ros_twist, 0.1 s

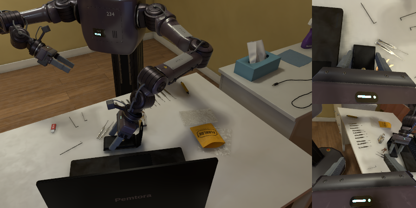R 393 -58 184, -15 81 -57, 85 40 34, 110. L 592 201 27, 22 -51 -83, -92 -40 0, 64. Camera 1241 542 725, -77 -21 -60, -26 96 0

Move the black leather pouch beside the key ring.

right_twist: {linear: {x: 0.000, y: 0.000, z: 0.000}, angular: {x: 0.00, y: 0.00, z: 0.00}}
right_gripper: {position: 0.110}
left_twist: {linear: {x: -0.001, y: 0.000, z: -0.024}, angular: {x: 0.00, y: 0.01, z: -0.03}}
left_gripper: {position: 0.080}
